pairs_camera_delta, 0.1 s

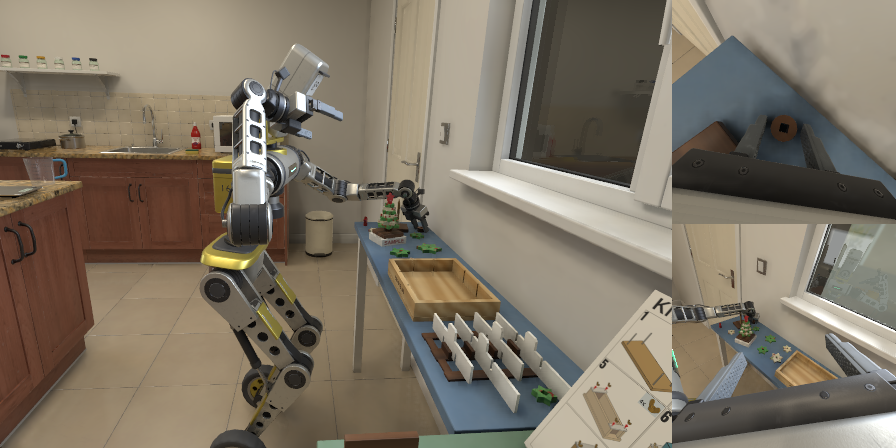R -35 -248 990, 74 13 66, 67 -21 -71, 110. L 366 16 1687, 40 75 53, 58 25 -78, 48. Base. Camera 1276, 3 -96 -28

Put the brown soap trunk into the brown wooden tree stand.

R: position x=+0 y=+0 z=+0 | L: position x=+0 y=+0 z=+0 grip=-40 | base forward=+0 left=+0 turn_left=+0.0
